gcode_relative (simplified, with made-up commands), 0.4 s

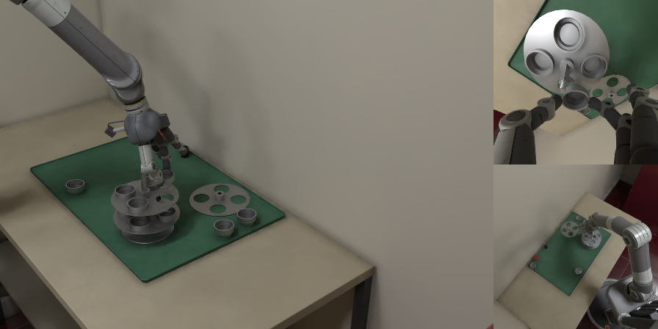R 650 30 183, 27 -5 -96, 29 96 3, 47, tips 0 -37 176, 30 98 175, 0 34 178, -30 102 174. Base. Camera 653 -1401 999, 13 86 -49, 99 -15 0

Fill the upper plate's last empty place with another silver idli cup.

G91 G1 X-1.0 Y-19.5 Z-24.5 A-0.3 B0.2 C-4.6 S32.1
